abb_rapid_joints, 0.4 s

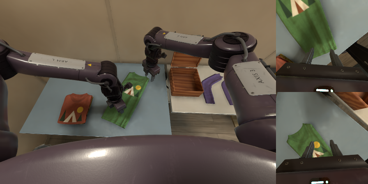R joints 87 14 -107 61 -73 5 15, 577 -101 932, 0 0 -100, -83 -55 0, 50. L joints 93 29 -115 116 -67 -8 117, 367 94 931, 0 0 -100, -84 -55 0, 50. Torso joints 823. Base. Camera 124 -3 1517, 50 -2 -86, -5 -100 0
T_ROB_R: MoveAbsJ [86.7,14.3,-106.9,61.3,-72.8,5.4,14.6], vmax, fine, tool0;
T_ROB_R: g_MoveTo 49.8;
T_ROB_L: MoveAbsJ [92.8,29.2,-115.2,115.5,-67.2,-7.9,117.4], vmax, fine, tool0;
T_ROB_L: g_MoveTo 50.3;
Set_torso [822.6];
Set_base [0.0,0.0,0.0];

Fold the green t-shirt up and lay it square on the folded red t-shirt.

T_ROB_R: MoveAbsJ [85.8,15.0,-107.2,67.3,-71.6,3.1,33.0], vmax, fine, tool0;
T_ROB_L: MoveAbsJ [93.8,28.9,-118.0,108.2,-63.9,-4.9,97.3], vmax, fine, tool0;
